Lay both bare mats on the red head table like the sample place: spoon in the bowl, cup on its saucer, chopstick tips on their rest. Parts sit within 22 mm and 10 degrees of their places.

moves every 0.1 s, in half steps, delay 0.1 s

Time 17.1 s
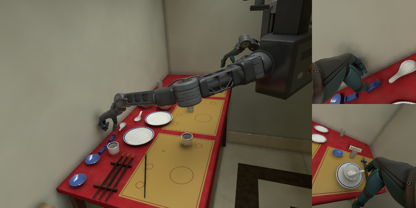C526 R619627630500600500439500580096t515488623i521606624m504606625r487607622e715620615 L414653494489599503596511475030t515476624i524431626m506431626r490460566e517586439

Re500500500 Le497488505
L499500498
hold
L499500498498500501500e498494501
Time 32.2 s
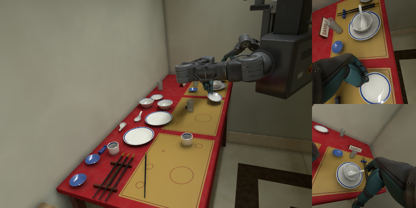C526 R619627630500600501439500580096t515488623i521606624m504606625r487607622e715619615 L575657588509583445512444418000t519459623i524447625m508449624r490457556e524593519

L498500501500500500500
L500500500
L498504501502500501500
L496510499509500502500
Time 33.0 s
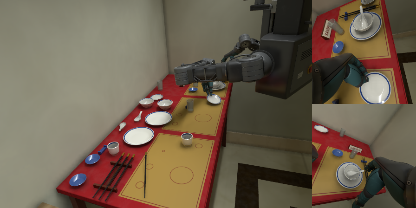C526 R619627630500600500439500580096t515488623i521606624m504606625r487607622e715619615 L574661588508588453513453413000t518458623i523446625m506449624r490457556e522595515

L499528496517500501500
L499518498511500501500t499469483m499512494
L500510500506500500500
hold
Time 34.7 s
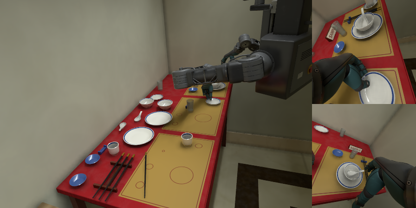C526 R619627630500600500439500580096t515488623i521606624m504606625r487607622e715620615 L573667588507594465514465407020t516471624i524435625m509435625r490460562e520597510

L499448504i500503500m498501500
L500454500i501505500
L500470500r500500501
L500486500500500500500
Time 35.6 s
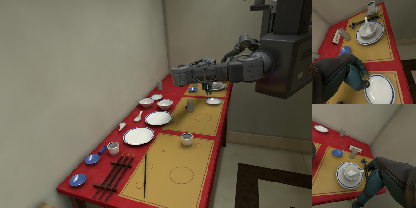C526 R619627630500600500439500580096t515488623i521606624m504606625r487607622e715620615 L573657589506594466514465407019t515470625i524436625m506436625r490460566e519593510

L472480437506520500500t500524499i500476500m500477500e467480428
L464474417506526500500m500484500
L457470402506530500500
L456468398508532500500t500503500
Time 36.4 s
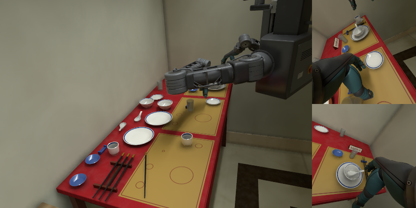C526 R619627630500600500439500580096t515488623i521606624m504606625r487607622e715620615 L559647558497597475482475405071t515497624i524411625m506410626r490460566e509587470

L453490395508534498500
L453496393507534496500
L453500393507534496500
L453500393507534496500
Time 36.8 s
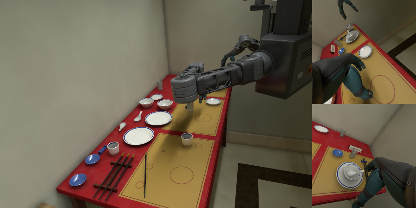C526 R619627630500600500439500580096t515488623i521606624m504606625r487607622e715620615 L549645537493598482460481410071t515497624i524411625m506410626r490460566e516583440

L451502393505534496500e577480391
L451502393505534495500e579486405
L451502393507534494500e579492419
L451502393507534494500e576494430
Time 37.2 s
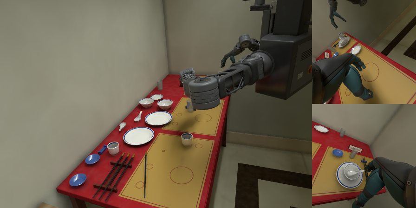C526 R619627630500600500439500580096t515488623i521606624m504606625r487607622e715620615 L539645516492599489440486421071t515497624i524411625m506410626r490460566e531580417

L451506393505534495500
L451510393505536495500
L451510395504536493500
L451510395504534493500
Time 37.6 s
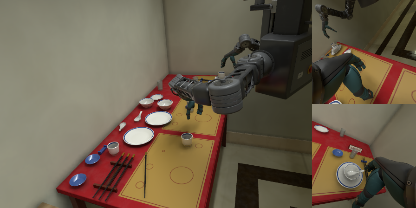C526 R619627630500600500439500580096t515488623i521606624m504606625r487607622e715619615 L531646498494600494425492434071t515497624i524411625m506410626r490460566e545578405

L456510404502530493500
L462510417501528496500e514502492
L471506442499520498500
L481504464499512498500
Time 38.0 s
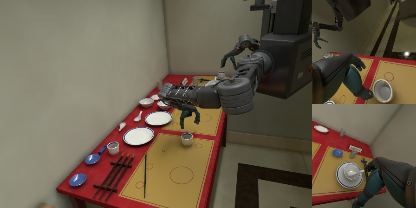C526 R619627630500600500439500580096t515488623i521606624m504606625r487607622e715620615 L521648476499600499411498454071t515497624i524411625m506410626r490460566e551577402

L491502482499506498500
hold
hold
hold
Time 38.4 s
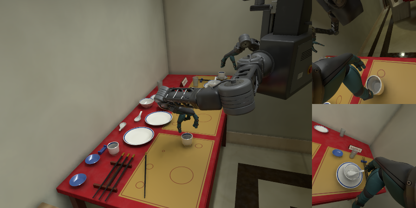C526 R619627630500600501439500580096t515488623i521606624m504606625r487607622e715620615 L519648471500600499409499459071t515497624i524411625m506410626r490460566e551578402

L496514495
L493530490
L492550486
L493560490
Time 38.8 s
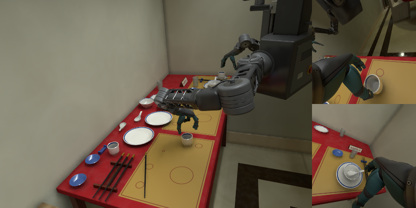C526 R619627630500600500439500580096t515488623i521606624m504606625r487607622e715620615 L518651470500600499409499459071t515497624i524411625m506410626r490460566e551578402

L498552492
L499536498
L500518500
hold
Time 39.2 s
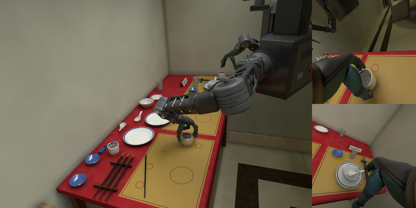C526 R619627630500600501439500580096t515488623i521606624m504606625r487607622e715620615 L517660468500600499409499459071t515497624i524411625m506410626r490460566e548578403

hold
hold
L499500498t500493500i500505500m500505500
L498502499
Li500505500m500505500
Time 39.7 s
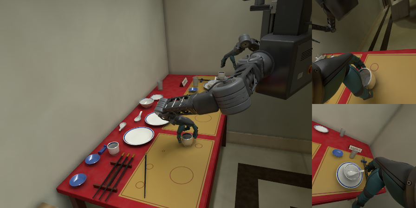C526 R619627630500600501439500580096t515488623i521606624m504606625r487607622e715620615 L517662468500600499409499459066t515494624i524413625m506413626r490460566e548578404

Lt500495500i500505500m500505500
Lt500495500i500505500m500505500
Li500505500m500505500
Lt500496500i500505500m500505500
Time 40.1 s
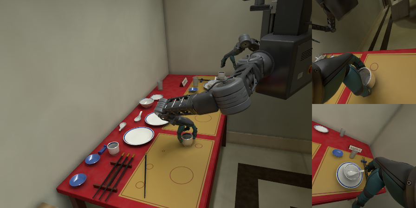C526 R619627630500600500439500580096t515488623i521606624m504606625r487607622e715620615 L517662468500600499409499459053t515487624i524419625m506419626r490460566e547578404

Lt500496500i500505500m500506500
Lt500501500i499500500m500501500
L500498500t501495500i499501500m500501499r500500499
L500484500t501490499i499503499m500503498r500500497
L500468500t501487499i500505500m500505499
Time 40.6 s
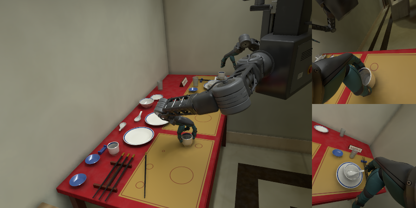C526 R619627630500600501439500580096t515488623i521606624m504606625r487607622e715620615 L517662468500600499409499459050t515487624i523421626m506422625r490460566e547578404

L500452500i500506499m500505499r500500497e518502489
L502448501t500488499i500507499m500506499r500500497
L505458509m500507499
L508476514r500500497
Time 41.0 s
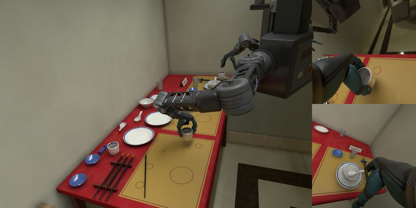C526 R619627630500600500439500580096t515488623i521606624m504606625r487607622e715619615 L517653468499600499409499459048t515485624i524422625m506422625r490460562e550578402

Lm500506499r500499497
hold
Lr500499497
L500500500
hold
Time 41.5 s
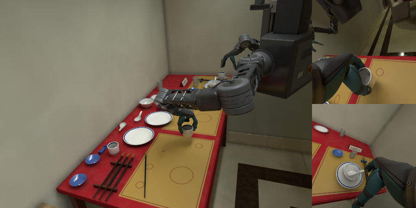C526 R619627630500600500439500580096t515488623i521606624m504606625r487607622e715619615 L518651470500600499409499459048t515485624i524422625m506422625r490459558e550578402

L505498509r500499499
L513496523
L526494549
L542492575
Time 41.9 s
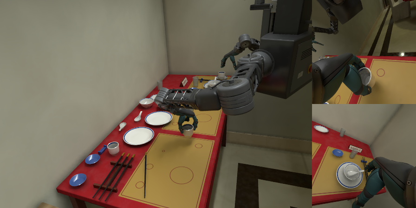C526 R619627630500600500439500580096t515488623i521606624m504606625r487607622e715619615 L519651471500600499409499459048t515485624i524422625m506422625r490458556e550578402

L552490595
L557490604e451512533
L557490606e442516544
L560492608
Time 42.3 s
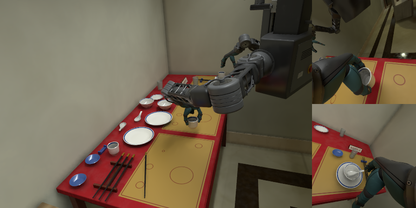C526 R619627630500600501439500580096t515488623i521606624m504606625r487607622e715619615 L529649489500600498409499459048t515485624i524422625m506422625r490458556e542578407

L560492608
L560496608
L558498608
L560498608
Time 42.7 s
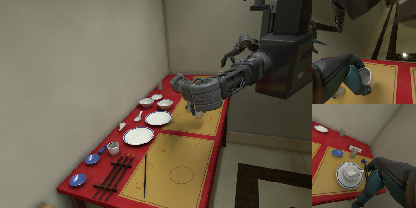C526 R619627630500600501439500580096t515488623i521606624m504606625r487607622e715620615 L541648511500600498409499459048t515485624i524422625m506422625r490458556e529581420

L558500608
L558500608e441510615
L558504608
L558506608
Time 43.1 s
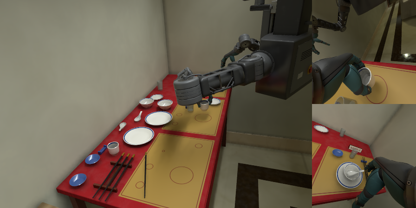C526 R619627630500600501439500580096t515488623i521606624m504606625r487607622e715620615 L551647530500600499409500459048t515485624i524422625m506423625r490458556e516584440

L560510608
L560510608t502487499r500499500e481512630
L557512606e492506631
L557514604e501504627
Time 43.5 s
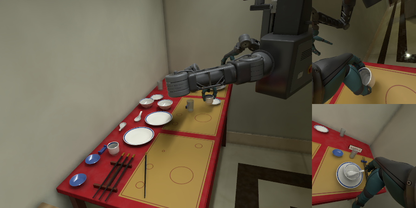C526 R619627630501600501439500580096t515488623i521606624m504606625r487607622e715619615 L565649554501600499409500459048t515485625i524422625m506422625r490458556e509586466

L550518594
L542520575
L529528550
L513542523
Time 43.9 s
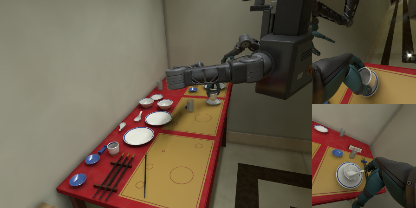C526 R619627631500600501439500580096t515488623i521606624m504606625r487607622e715620615 L575653573501600499409500459048t515485625i524422625m506423625r490457556e511588489

L502544506
L499534498
L500518500
L498508501
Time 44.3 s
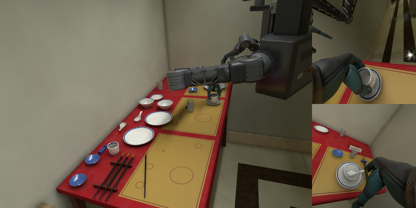C526 R619627630500600500439500580096t515488623i521606624m504606625r487607622e715620615 L577660576501600499409500459048t515485625i524422625m506423625r490457556e512592493

hold
Lt500488498i499506500m500505499
hold
Lt500491499i499505500m500504499
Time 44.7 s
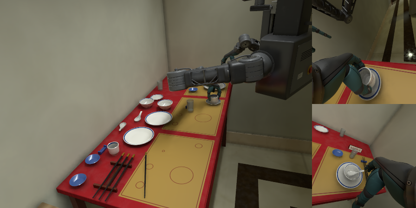C526 R619627630500600501439500580096t515488623i521606624m504606625r487607622e715620615 L577661576501600499409500459048t516485625i524422625m506422625r490457556e512593493

Lt500497500i500502500m500502500
L500500500502500501500t500501500i500499499m500499500
Lt500503500i500497499m500497500
L500494500500500500500t500505500i500495500m500495500
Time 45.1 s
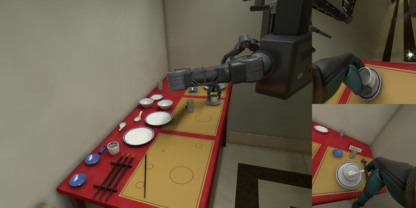C526 R619627630500600501439500580096t515488623i521606624m504606625r487607622e715620615 L577661576500600500409500459050t515486625i524421625m506422626r490457556e512592493

L500482500498500499500t500510500i500490501m500490500r500502504
L500466500t500507500i500493501m500492500r500501505
L498450499i500496500r500501505e497474497
L491440496r500501505e495470491
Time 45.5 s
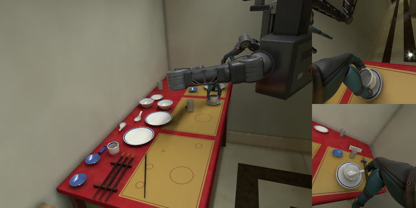C526 R619627630500600501439500580096t515488623i521606624m504606625r487607622e715620615 L577658576501600499409500459067t515494625i524412626m506412626r490458559e512591493

L468436484r500501505e491470469
L442442471r500501504e489478447
L419452459e488478429
L405466452
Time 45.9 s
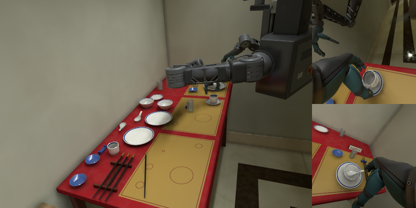C526 R619627631500600501439500580096t515488623i521606624m504606625r487607622e715620615 L573647574500600499409500459069t515495625i524412626m506411626r490459565e510586487

L398482450
L396494449
L405506452
L418508459e503496453
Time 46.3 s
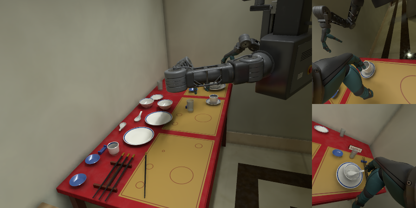C526 R619627630500600500439500580096t515488623i521606624m504606625r487607622e715620615 L551641564501600500409500459069t515495625i524412626m506411626r490460566e509584471

L440508471
L462506482
L483504492
hold
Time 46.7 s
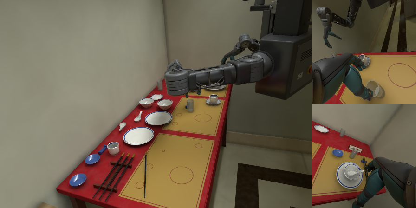C526 R619627630500600500439500580096t515488623i521606624m504606625r487607622e715620615 L538643557500600500409500459069t515495625i524412626m506411626r490460566e510584463

hold
hold
L493512498t500498500m500501500
L486528494t500493500i499503500m500503499r500500499
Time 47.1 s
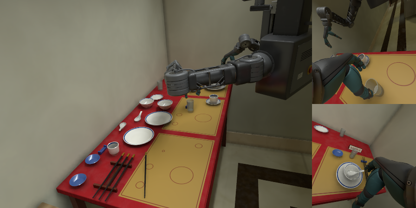C526 R619627630500600501439500580096t515488623i521606624m504606625r487607622e715620615 L537643557500600499409500459069t515495625i524412626m506411626r490460566e510584463

L483550492t500499500i499500500m500501500r500500501
L486560494t500495500i500503500m500503500r500500499
L491554496t500499500i500501500m500501500r500500501
L496536499t500494500i500503500m500503500r500500499
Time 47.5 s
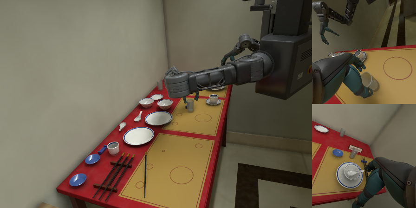C526 R619627630500600500439500580096t515488623i521606624m504606625r487607622e715620615 L534653555500600499409500459062t515491625i524414626m506414625r490460566e510587463

L500518500t500499500i500501500m500501500r500500501
Lt500501500i500501500m500501500
hold
hold
L500500500t500496500i500504500m500505500
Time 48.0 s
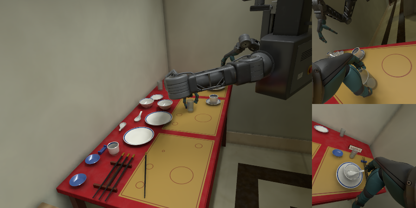C526 R619627630500600500439500580096t515488623i521606624m504606625r487607622e715620615 L534656555500600499409500459060t515490625i523415626m506415625r490460566e510589463

L500502500
Li500504500m500505500
Lt500496500i500505500m500505500
Lt500496500i500505500m500505500
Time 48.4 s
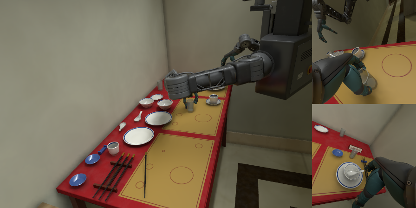C526 R619627630500600500439500580096t515488623i521606624m504606625r487607622e715620615 L534657555500600499409500459051t515486625i523419626m506421625r490460566e510589463

Li500505500m500505500
Lt499496500i500505500m500505500
Lt499496500i500506500m500505500
Lt500501500i500506500m500501500
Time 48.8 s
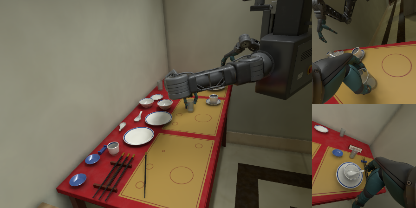C526 R619627630500600500439500580096t515488623i521606624m504606625r487607622e715620615 L534657555500600499409500459042t515483625i523426626m506426625r490460566e510589463

L500498500t500499500i500501500m500501500
L500486500t501493499i500502499m500502499r500500499
L500470500t501487498i500503499m500505499r500500497
L498450501t501490498
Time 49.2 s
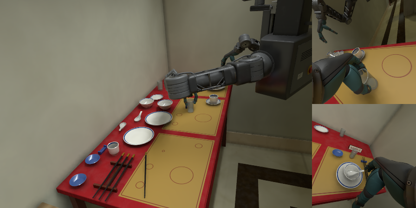C526 R619627630500600500439500580096t515488623i521606624m504606625r487607622e715620615 L534655555500600499409500459041t515483625i524427625m506427625r490460566e510588463

L498442501t500491499r500500497e499480498
L498450499t500490498i499505499m500506498r500500497e499480498
L495468497t500489498i499506499
L495488497t501488498m500507498r500500497
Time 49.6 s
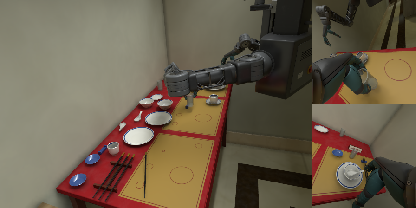C526 R619627630500600501439500580096t515488623i521606624m504606625r487607622e715620615 L534645555500600499409500459039t515481624i524427625m506427625r490460562e510585462

Li499506499r500499497
Lm500506498
Lr500499497
hold
L493498496
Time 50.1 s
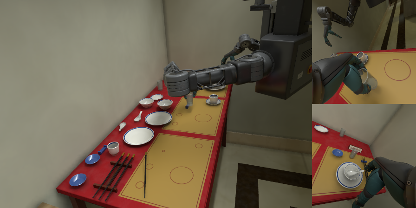C526 R619627630500600501439500580096t515488623i521606624m504606625r487607622e715620615 L533644555500600499409500459039t515481624i524428625m506428625r490459558e510585461

L477496492r500499499
L453496482
L430500474
L423514470
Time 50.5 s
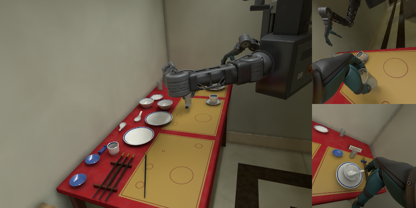C526 R619627630500600501439500580096t515488623i521606624m504606625r487607622e715620615 L529644553500600499409500459039t515481624i524428625m506428625r490458556e510584460

L432532474
L455546482
L479554491
L496548499e498504509
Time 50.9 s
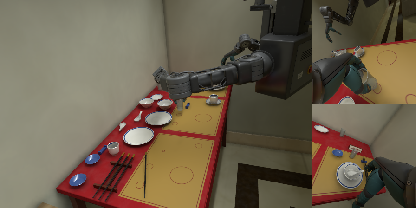C526 R619627630500600500439500580096t515488623i521606624m504606625r487607622e715620615 L516649548500600499409500459039t515481624i524428625m506428625r490457556e511586457

L501532502e498502509
L500514500
hold
L500502500
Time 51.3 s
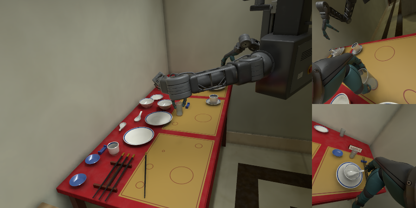C526 R619627631500600501439500580096t515488623i521606624m504606625r487607622e715620615 L515656548500600499409500459039t515481624i524428625m506428625r490457556e510587459

hold
hold
L500498500502500501500t500491499i500504499m500504499
Lt500497500i500502500m500502500
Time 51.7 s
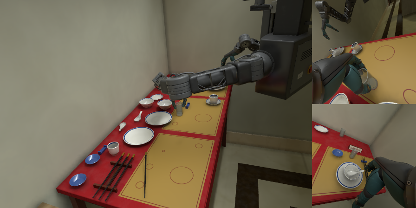C526 R619627630500600501439500580096t515488623i521606624m504606625r487607622e715620615 L515657548500600499409500459039t515482624i524428625m506428625r490457556e510587459

Lt500501500i500499500m500499500
L500494500498500499500t500503500i500496500m500497500
L500486500t500505500i500495500m500495500
L500474500t500508500i500491500m500490500r500501504
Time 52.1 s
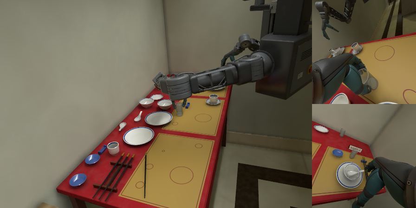C526 R619627630500600500439500580096t515488623i521606624m504606625r487607622e715620615 L515656548500600499409500459044t515484624i524425625m506426625r490457556e511587458

L500462500t500505500m500492500r500501505
L500452500t500502500m500495500r500501505
L500456500r500501505
L500470500r500501505
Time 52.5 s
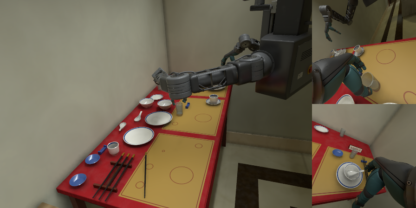C526 R619627630500600500439500580096t515488623i521606624m504606625r487607622e715620615 L515648548500600499409500459058t515490625i524417625m506417625r490459561e511586457

L500486500
L500496500
hold
hold
L488496501499500502500t500488500i500512500m500512500
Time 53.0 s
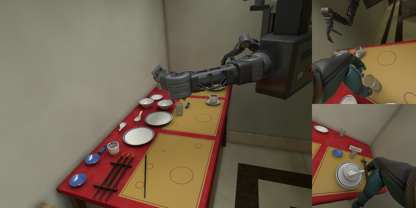C526 R619627630500600500439500580096t515488623i521606624m504606625r487607622e715620615 L515645548500600499409500459058t515489625i524417625m506417625r490460566e511585457

L473490501497500505500
L449482502496500509500t500489500i500512500m500513500
L430478503495500512500t500489500i500511500m500511500
L414482504494500516500t500491500i500506500m500506500e493484533
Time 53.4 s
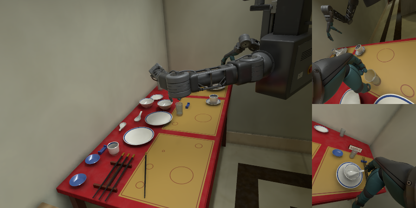C526 R619627630500600501439500580096t515488623i521606624m504606625r487607622e715620615 L508643548496600497409495459033t515478625i524430626m506430626r490460566e510584458

L405490504492500517500t500496500i500505500m500505500
L401500503493500519500t500499499m500502499
L405512502493500519500t500495498i499505499m500504498r500500499
L418518503492500517500t500498500i500501500m500501500r500500501
